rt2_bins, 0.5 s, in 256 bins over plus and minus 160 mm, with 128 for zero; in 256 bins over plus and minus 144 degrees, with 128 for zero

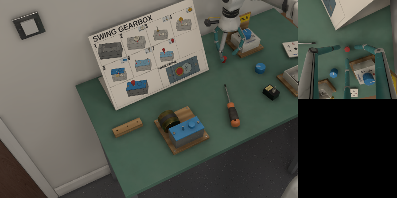R 726 -284 46, -1 0 -100, 60 -80 -1, 55, tips 0 -34 199, 30 17 200, -30 17 200. Base. Camera -60 374 1055, 57 -22 -79, -44 -89 -7

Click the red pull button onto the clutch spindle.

0 128 129 114 128 127 128 192 128 134 129 123 125 128 134 125 128 128 128 128
